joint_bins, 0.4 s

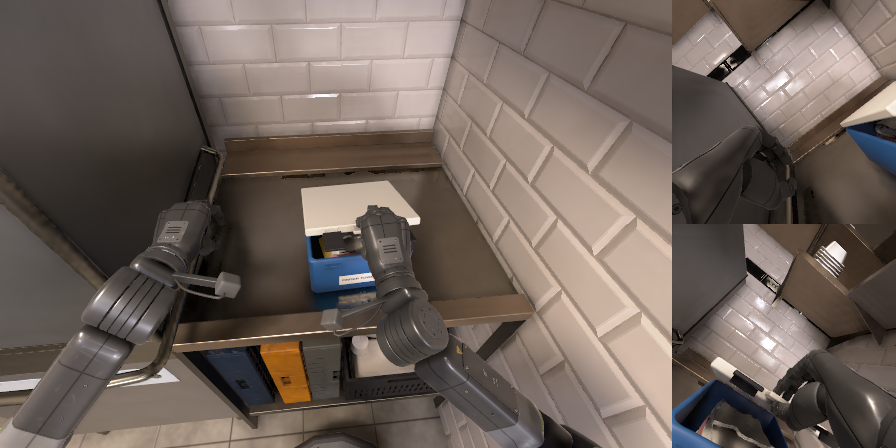R joints 7 23 -41 133 -46 -56 55, 446 -97 1077, 83 4 -56, 55 3 83, 5, tips 16 31 125, 22 50 125, 4 52 125, -13 50 120, -28 49 110. L joints 15 35 -25 137 -3 -68 41, 463 179 1077, 61 -5 -79, -79 6 -61, 18, tips 15 -30 124, 21 -64 125, 4 -63 125, -13 -64 122, -27 -66 109. Torso joints 382. Base. Head -6 46. Camera 72 -7 1476, 69 -7 -72, -10 -100 0

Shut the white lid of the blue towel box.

113 129 129 120 101 147 150 0 128 128 128 128 128 128 128 128 128 128 128 128 128 128 128 128 128 128 128 128 128 128 49 128 128 128 128 128 128 128 128 128 128 128 128 128 128 128 128 128 128 128 128 128
